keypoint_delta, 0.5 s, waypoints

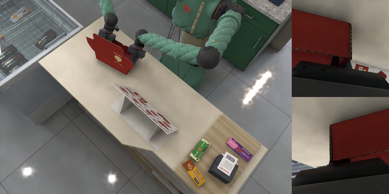R -219 1457 1064, -27 85 -45, 86 0 -52, 9. L -15 1455 937, -28 85 -46, 86 0 -52, 9. Base. Camera 1499, 5 90 43, 100 -5 0

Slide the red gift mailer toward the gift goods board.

R502499500503499496495498500 L500500501497500502505500498 B464649469
